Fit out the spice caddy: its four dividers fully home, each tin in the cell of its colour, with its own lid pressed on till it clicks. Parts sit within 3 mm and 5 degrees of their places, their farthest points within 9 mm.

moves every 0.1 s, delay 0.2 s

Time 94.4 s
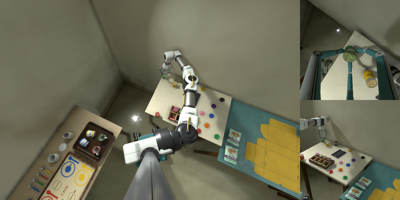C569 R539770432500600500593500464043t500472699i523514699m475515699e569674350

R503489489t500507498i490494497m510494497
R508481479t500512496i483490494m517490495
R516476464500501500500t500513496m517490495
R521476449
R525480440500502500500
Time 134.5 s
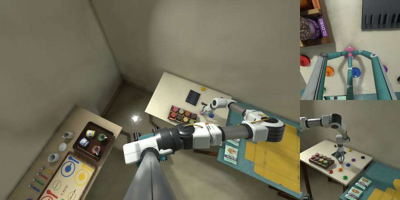C569 R632778325500600500586500550011t500488700i511506700m490506700e637636267

R497487499t500514494i482489491m518489491
R492472500500501500500i482490492m518490492e499490486
R481457500500504500500e498485480
R466451501500507500500t500513495
R452454503500510500500i483490492
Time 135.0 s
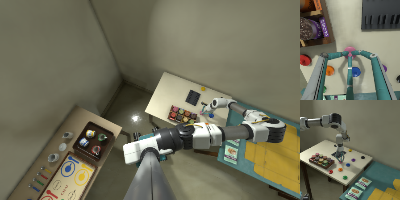C569 R631775325500600500586500550008t500490699i509506699m491505700e636635266

R441462504500512500500
R435472504500513500500
R432479504500514500500e501508513
R430484504499514500500
R429485505499515501500
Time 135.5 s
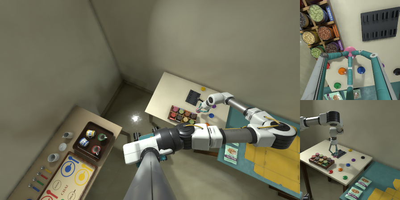C569 R612758327500600501593499538008t500490699i510506699m491505700e635628261

R429486505500515501500
R429487505500515501500
R429488504500515500500
R431490504500514500500
R441496503500512500500
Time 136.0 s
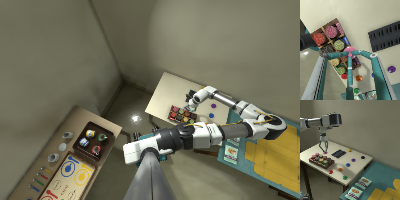C569 R583752328500600500598500518008t500490699i510506699m491505700e637636272

R455502502500509500500
R473503501500506500500
R487502500
hold
hold
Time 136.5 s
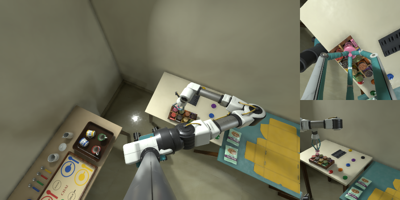C569 R561751330500600500600500502008t500490699i510506699m491505700e634651289

R499499498
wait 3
R499499498
hold
hold
R499507498
R499515498
R499522498t500511496i482490492m518491492
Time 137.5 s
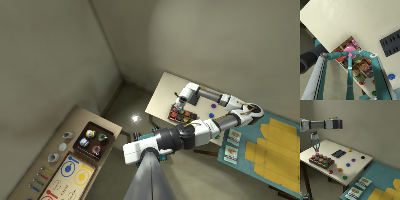C569 R560751330500600500600500501008t500490699i510506699m491505700e634651289

R499523498
R499519499
R499515498
R499512499
R499512499
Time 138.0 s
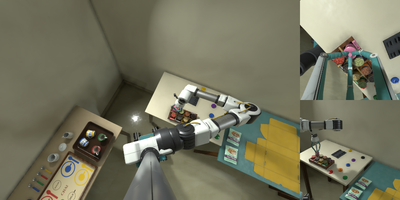C569 R560758329500600500600500501008t500490699i509506699m492506700e633654292

R500513498
R500517498
R500517499t500513495i483490493m517489493
hold
hold
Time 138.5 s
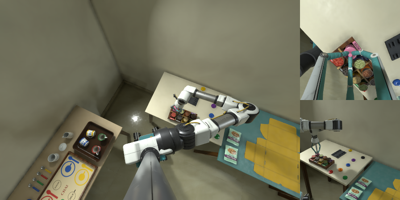C569 R561762330500600501600500501008t500490698i509506698m492506698e634656293

hold
R501511499t500509497i487492496m513491496
R501506499t500503499i496497499m504497499
R501504499t500499500i500501500m500501500
R500501499t500499500i501501500m499501500
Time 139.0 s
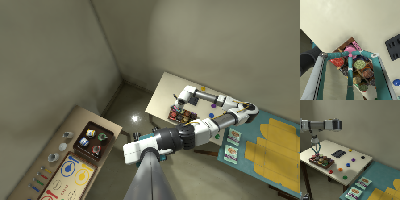C569 R561762331500600501600500501008t500491698i510506698m492506697e634656294

R500499498t500498500i502501500m498501500
R500497498t500498501i502502501m498502501
R500492498t500493501i506504501m494504501
R502486498t500489501i508505501m492504501
R514481497500503500500t500491501i506503501m493503501
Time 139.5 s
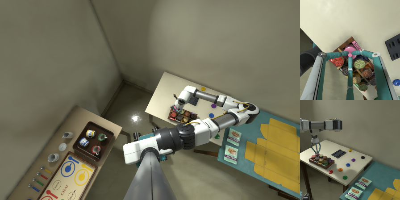C569 R561762330500600500600500501013t500488698i512507697m490507697e634655292

R529480495500506500500t500496501m496501501
R548486493500509500500e511460453
R560494491500511500500e508458449
R568502490500513500500
R570505490500513500500
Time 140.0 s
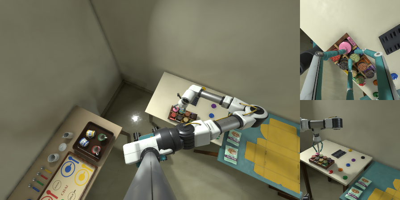C569 R566756329500600500600500497032t500477699i519512699m481511699e636646284

R571507490500513500500
R570507491500513500500
R570508490500513500500
R570507491500513499500e498486476
R571507490500513499500
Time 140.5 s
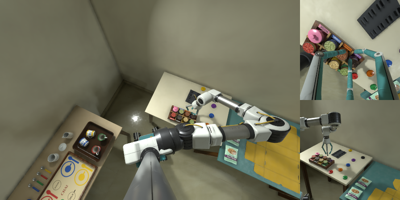C569 R598758325499600499597500477033t500477699i519512699m481511699e636631266

R570507491501513499500
R570509490501513500500
R569510491501513500500
R569512491500513500500e503513495
R566515491500513499500e504518500
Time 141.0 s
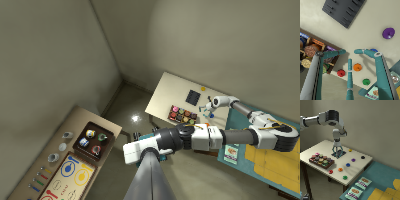C569 R627762322500600500591500459033t500477699i519512699m481511699e635626258

R553520493500510499500e505522505
R537522495500507499500
R520517497
hold
hold
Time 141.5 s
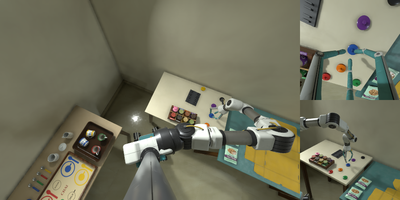C569 R651768319499600500584501445033t500477699i519512699m481511699e636632257

hold
hold
hold
hold
hold
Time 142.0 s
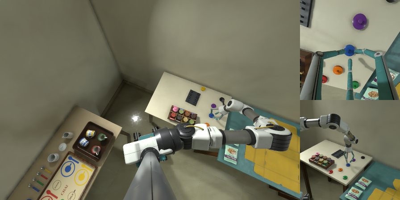C569 R655772318500600500583500444033t500477699i519512699m481511699e636633258

R498498501
hold
hold
R498499500
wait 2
R498506500501501500500t500505500i497498500m504498500
R497513500
R497516499t500505500i497498500m504498500
R498514499500500499500t500505500i497498500m504498500
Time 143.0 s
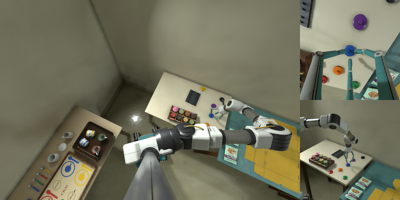C569 R655772319500600500582500443030t500479699i519511699m482511699e636634259

R499509499t500505500m504498500
R498506500t500505500i497498500m504497500
R498503500t500505500i497498500m503497500
R498501500t500505500m504498500
R499500499t500505500i497498501m504498500
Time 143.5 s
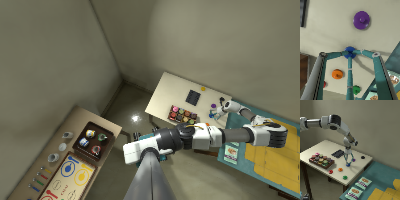C569 R655778318500600500582500443015t500487699i514508699m489507699e637636262

R498498499t500502499i498498499m503498499
R494489500500501500500t500506497i491494496m509494496
R487478500500502500500t500511495i484491493m515490493
R472467502500505500500t500513495i483491493m516490493
R457464502500508500500m516491493
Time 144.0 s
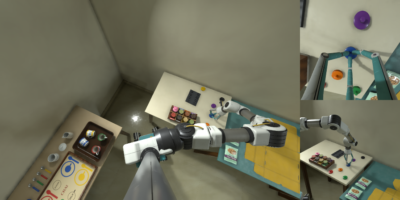C569 R654778319500600500582500443010t500491699i512507699m491505699e637636262

R444466504500510500500e496481492
R439471504500511500500i484490493e496483497
R436475505500512500500t500511496e497488501
R436477504499512501500
R435478505500512501500
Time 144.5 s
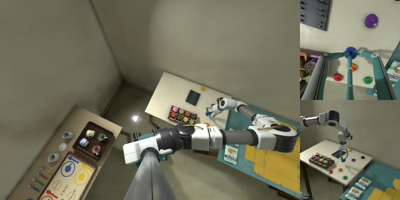C569 R637765320501600501575500434008t500492698i511507699m491505699e635627257

R435479505500512501500
R435479504500512500500
R434480505499512500500e503507512
R434480505499512500500m517493493
R434481505500512501500
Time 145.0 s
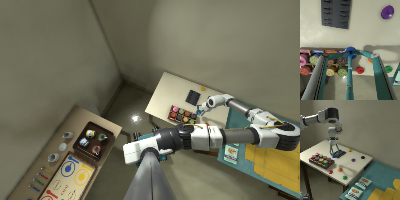C569 R614757322500600501564500424008t500492698i511507699m491505699e634622260

R434484504500513501500
R436488504500512500500
R447498503500510500500
R461506503500507500500
R478508501
